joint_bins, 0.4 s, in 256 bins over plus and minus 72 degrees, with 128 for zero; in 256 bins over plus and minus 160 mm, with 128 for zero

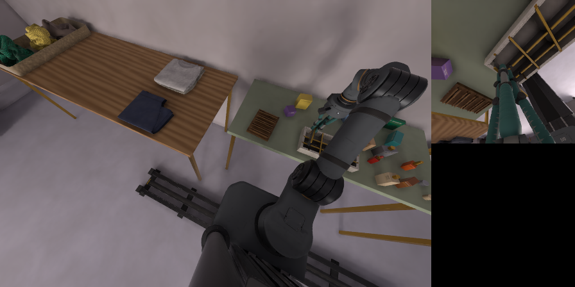R joints 12 -1 46 79 -19 69 -24, 626 -112 92, -7 1 -100, -10 -99 0, 11. Torso joints 759. Base. Camera -2 196 753, 42 20 -89, 43 -90 0

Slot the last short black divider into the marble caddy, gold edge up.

130 128 130 127 128 127 119 13 128 128 128 128
